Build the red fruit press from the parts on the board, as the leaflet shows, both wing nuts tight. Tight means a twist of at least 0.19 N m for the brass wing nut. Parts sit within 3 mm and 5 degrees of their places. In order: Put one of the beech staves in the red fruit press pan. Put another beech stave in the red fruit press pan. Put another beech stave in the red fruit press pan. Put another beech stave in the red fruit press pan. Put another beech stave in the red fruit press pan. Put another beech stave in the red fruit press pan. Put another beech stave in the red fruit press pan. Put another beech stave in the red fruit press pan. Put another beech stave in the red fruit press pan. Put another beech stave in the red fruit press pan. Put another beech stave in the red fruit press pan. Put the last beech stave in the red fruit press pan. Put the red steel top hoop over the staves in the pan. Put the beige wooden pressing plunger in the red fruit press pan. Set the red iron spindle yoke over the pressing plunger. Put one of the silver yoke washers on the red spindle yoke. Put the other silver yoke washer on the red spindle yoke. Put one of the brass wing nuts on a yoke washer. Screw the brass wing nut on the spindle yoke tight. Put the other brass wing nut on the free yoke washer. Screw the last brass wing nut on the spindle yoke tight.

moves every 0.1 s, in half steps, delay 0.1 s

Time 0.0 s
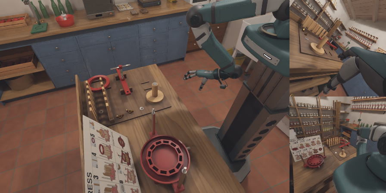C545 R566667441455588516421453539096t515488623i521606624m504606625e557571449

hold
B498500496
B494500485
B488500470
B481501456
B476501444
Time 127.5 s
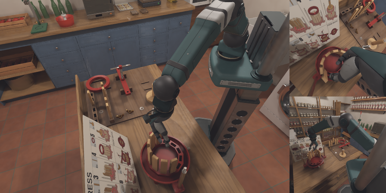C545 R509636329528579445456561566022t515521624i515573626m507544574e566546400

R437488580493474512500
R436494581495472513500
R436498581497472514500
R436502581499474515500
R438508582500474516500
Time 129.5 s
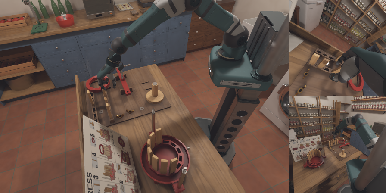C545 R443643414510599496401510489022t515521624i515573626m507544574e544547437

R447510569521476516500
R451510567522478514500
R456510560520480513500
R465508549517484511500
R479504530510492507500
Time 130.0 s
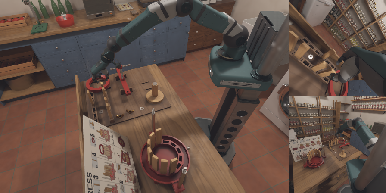C545 R429646432496599516405501469022t515521624i515573626m507544574e538555443

hold
hold
R502500501500500500500
R499506502
R500526500
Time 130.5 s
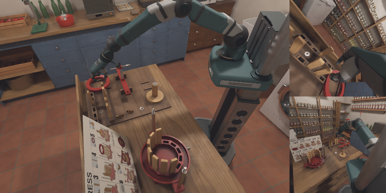C545 R427646434493598518406500467022t515521624i515573626m507544574e537557444

R500546500
R500550500
R502544501
R502526501
hold
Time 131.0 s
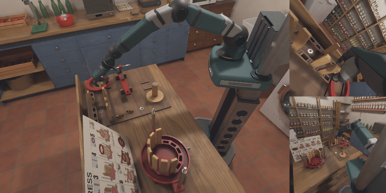C545 R428657434494598518406500467022t515521624i515573626m507544574e534562444

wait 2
Rt500505500i500494500
hold
Rt500505500i500494500
Rt500505500i500494500
Rt500504500i500494500
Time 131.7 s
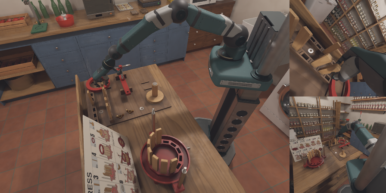C545 R428658434494598518406500467015t515526624i515567626m507544574e534562444

Rt500504500i500494500
Rt500504500i501494500
Rt500504500i501494500
Rt500505500i501494500
Rt500505500i501494500
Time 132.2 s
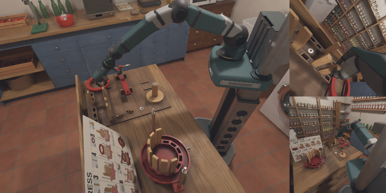C545 R428658434494598518406500467005t515532625i516559626m507544574e534562444

Rt500502499i500497499
Rt500505498i500493497m500500499
Rt501507498i501493497m500500497
Rt500509498i501492498
Ri501493498m500500497
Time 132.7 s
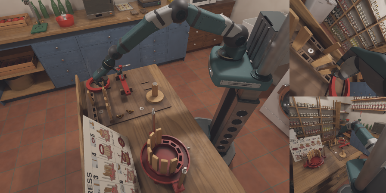C545 R428658434494598518406500467002t515533624i516556626m507544573e534562444

Rm500500497
Rt501507498i501492497m500500497
hold
Rm500500497
R498498499500500491500
R496494500501500478500
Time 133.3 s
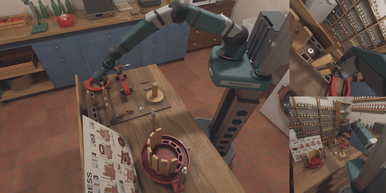C545 R428658434494598518406501467002t515533625i516556626m507544567e534562444

R491490500502500467500m500501498
R491484500502502462500
R496472500502502471500
R502458501500500487500
R507446499
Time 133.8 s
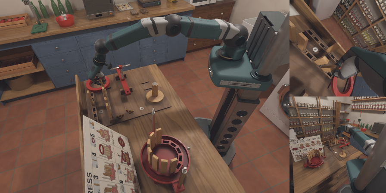C545 R427653434520596520409526468003t516532625i516555626m507545565e528577444

R513440498501498498500
R531446489501494498500
R561458476503488499500
R587462465504482500500
R595466463505482498500
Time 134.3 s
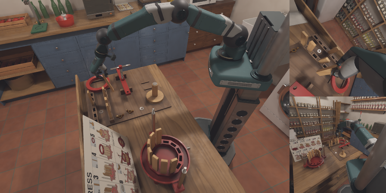C545 R436639430519595523411527463002t515533625i516555626m507545565e534562443

R592468463504482497500
R591468462504480497500
R594466460505480498500
R593468457505478498500
R591472453505476498500
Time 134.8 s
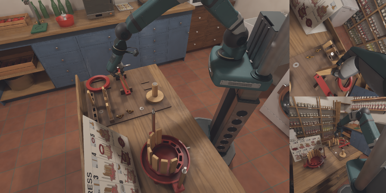C545 R462630421514594530419528448002t515533625i516555626m507545565e552537439

R589476448505474498500
R586480442505470498500
R580486436507466499500
R573492432507466499500
R565498430507466499500
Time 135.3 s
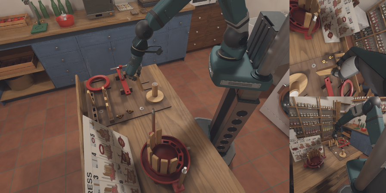C545 R484625407504593538437532429002t515533625i516555626m507545565e569525436

R558502431507466499500
R551504430507466499500
R548506428506466501500
R548510428506466501500
R547510430506466501500
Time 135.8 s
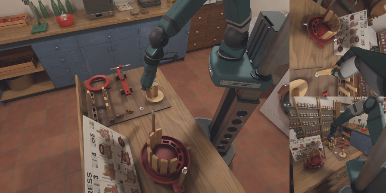C545 R498626389490590542462536415002t515533625i516555626m507545565e576522431

R546510432506464501500
R546510432505464503500
R547510430505466503500
R549510431505466503500
R548510433505466503500
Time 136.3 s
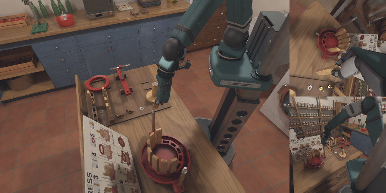C545 R509629371474587541491541409002t515533625i516555626m507545565e579523424

R548508433505466503500
R548510433505466503500
R548510433505466503500
R549510431504466505500
R549510431504466505500
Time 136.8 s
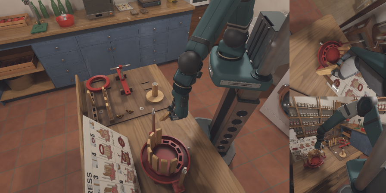C545 R521631353459584535520545413002t515533625i516555626m507545565e581526416

R549510431504466505500
R551510430504466505500
R551510430504464505500
R550510429504464505500
R550512429504466505500
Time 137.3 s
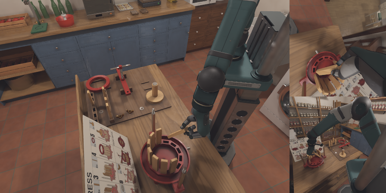C545 R533634333446581523545550426002t515533625i516555626m507545565e584530407

R552512428503466504500
R553512426503466504500
R542522434503470504500
R527544451503476504500
R509554471501486503500
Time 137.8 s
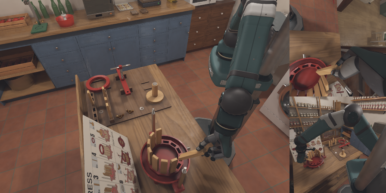C545 R545639314439578508562555444002t515533625i516555626m507545565e587537396

R497552489
R492536502
R495516504
hold
hold
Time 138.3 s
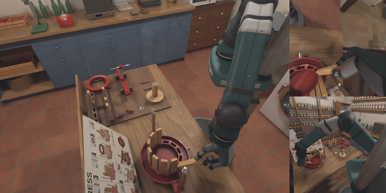C545 R544649312438578506564556447002t515533625i516555626m507545565e586543390

Ri501494498
hold
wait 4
R498506499498504499500t500509497
R496514498498506499500
R497514501501504498500
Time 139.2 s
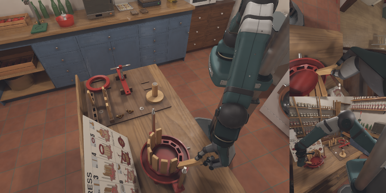C545 R544649312438578507563555446002t515533624i516556626m507545565e586544390

R499510502500502500500
R500504500
hold
R504500502500500500500
R506500506
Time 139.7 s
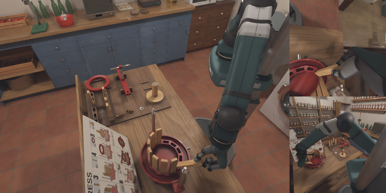C545 R544651312438578508563555444002t515534624i516556626m507545565e585545389

R504500505
R501502503
R496504503
R495504504
R490500510
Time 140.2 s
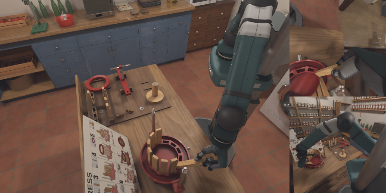C545 R544652313438578508563555444002t515534624i516556626m507545565e585544389

R483496518502500501500
R477496522
R473496520502500501500
R470496509
R465496502501500503500
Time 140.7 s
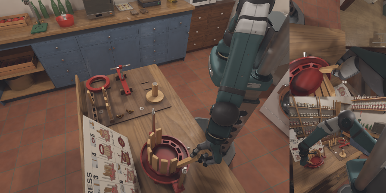C545 R540651317438578508562556445002t514534624i516557626m507545565e583543391

R462500500
R462502502
R468502508
R474502511501498503500
R484504509t501507499i501492498
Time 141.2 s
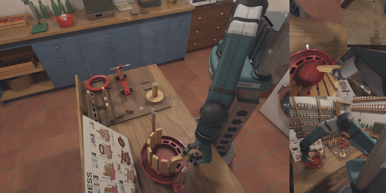C545 R531651317437577509561557445002t515534624i516557626m507545565e580545391

R493506505
R496506503
R497506501
R500504500
hold
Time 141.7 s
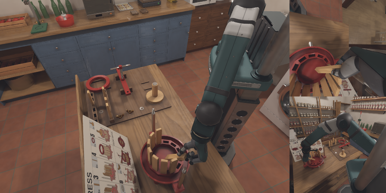C545 R529652318436576509561557446002t515534625i516557626m507545565e578546391

hold
hold
R517492493497498501500
R536488488494494503500
R550492484491492504500
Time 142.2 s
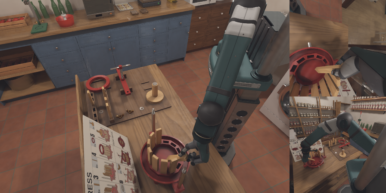C545 R531652317435576506562557446002t515534625i516557626m507545565e579545391

R551498482489492503500
R546502482491494504500
R537502486492494502500
R523500492
hold
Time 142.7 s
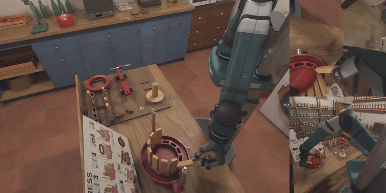C545 R542651313433574496563555445002t515534625i516557626m507545565e585542392

hold
hold
hold
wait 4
R499504502
R498508504500502500500
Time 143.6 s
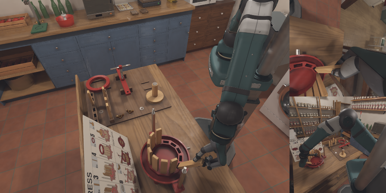C545 R543651312433574496563555445002t515534625i516557626m507545565e586542392

R498510504
R499508502
R500506500t502507498
R500502500
hold
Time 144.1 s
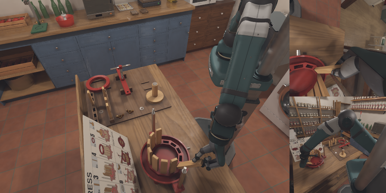C545 R543654313433574497563554445002t515534625i516557626m507545565e585543391

hold
hold
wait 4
R504498502
R504500505
hold
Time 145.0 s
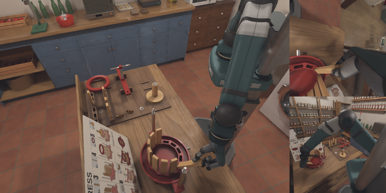C545 R543654313433574497563554445002t515534624i516557626m507545565e585542391

hold
R497504501
R495506504
R490502510
R484496517501500503500
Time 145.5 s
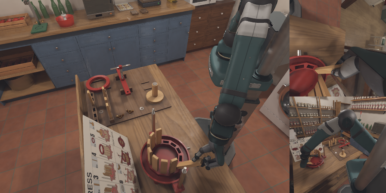C545 R542655314433574497563555445002t515534624i516557626m507545565e585542391

R481494519
R478494515
R475496509502500501500
R469498506502498501500
R468502505501498503500
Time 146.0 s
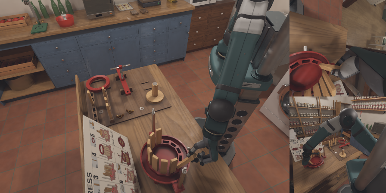C545 R537653317432573497562556445003t516533625i516557626m507545565e584541393

R466504504501500503500
R468504508
R471504512502500501500
R477506513
R481510510t499508498i502488496
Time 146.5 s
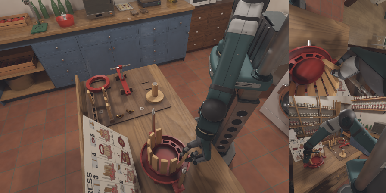C545 R531653318431572497562557446005t516532625i515560627m507545565e581542393

R484512509
R485512508
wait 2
Rt499507499i501491498
Rt500502499i501497499
Rt500499500i500501500
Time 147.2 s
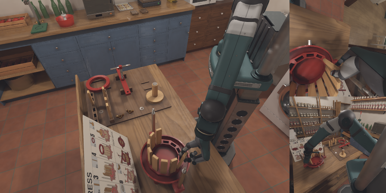C545 R531654318430572497561557446007t516531625i515560627m507545565e580543393

Rt501497500i500503500
Rt500496500i499504500
Rt500488499i500514498m500500502
Rt499488499i500514497m500499507
Rt499495500i500508499
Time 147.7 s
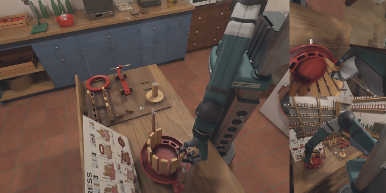C545 R529655319430572498561558446016t516525625i515566627m507545565e580543393

Rt499501500i500501500m499500506
Rt500504500i500497501m499500504
hold
hold
hold
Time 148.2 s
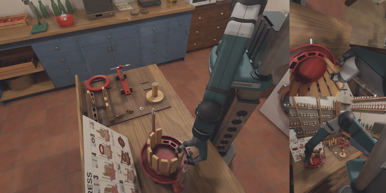C545 R529655319430572498561558446022t515521624i515573626m506544574e579543393

hold
R500472500
R499444502500500500500
R492434511498506499500
R480440521496514498500
R463456535495522497500
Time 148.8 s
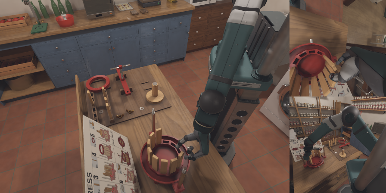C545 R528644321431572499560557444022t515521624i515573626m506544574e581539397

R452470547494530494500
R447474553492534494500
R444474554491534495500
R444476554491534495500
R447476553491534495500
